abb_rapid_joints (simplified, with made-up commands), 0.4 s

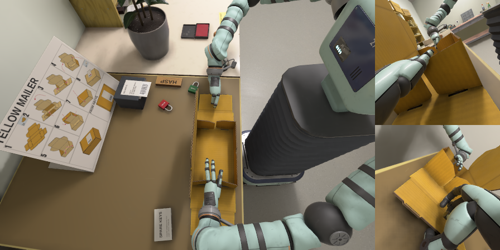R joints 55 50 -70 99 106 -39 -28, 431 -57 7, 3 21 -98, 16 96 21, 28, tips 13 11 91, 13 68 91, 5 36 63. L joints 40 41 -19 49 151 -120 -38, 460 279 6, -30 -42 -86, -17 91 -38, 24, tips 46 -88 62, 22 -121 81, 3 -129 84. Torso joints 316. Base. Camera 520 371 680, 5 -44 -90, -100 4 -7
T_ROB_R: MoveAbsJ [54.8,50.0,-69.7,99.4,105.7,-38.8,-28.0], v10, fine, tool0;
T_ROB_R: g_MoveTo 28.5;
T_ROB_R: Set_thumb [13.3,11.1,90.6];
T_ROB_R: Set_index [13.1,68.1,91.0];
T_ROB_R: Set_middle [5.4,36.2,62.7];
T_ROB_L: MoveAbsJ [39.6,40.8,-19.5,49.1,150.5,-120.4,-38.4], v10, fine, tool0;
T_ROB_L: g_MoveTo 24.4;
T_ROB_L: Set_thumb [45.9,-87.8,62.3];
T_ROB_L: Set_index [22.5,-120.6,81.1];
T_ROB_L: Set_middle [3.4,-129.0,83.7];
Set_torso [316.5];
Set_base [0.0,0.0,0.0];

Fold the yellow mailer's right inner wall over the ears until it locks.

T_ROB_R: MoveAbsJ [57.6,50.0,-66.8,102.5,109.2,-35.6,-27.9], v200, fine, tool0;
T_ROB_R: g_MoveTo 28.6;
T_ROB_R: Set_thumb [13.2,10.5,90.3];
T_ROB_R: Set_index [13.0,68.4,91.0];
T_ROB_R: Set_middle [5.5,36.3,62.9];
T_ROB_L: MoveAbsJ [40.6,39.9,-20.3,45.7,150.7,-121.7,-38.3], v40, fine, tool0;
T_ROB_L: g_MoveTo 26.8;
T_ROB_L: Set_thumb [49.2,-85.6,63.4];
T_ROB_L: Set_middle [2.4,-129.3,82.6];
Set_base [-0.1,0.2,0.0];
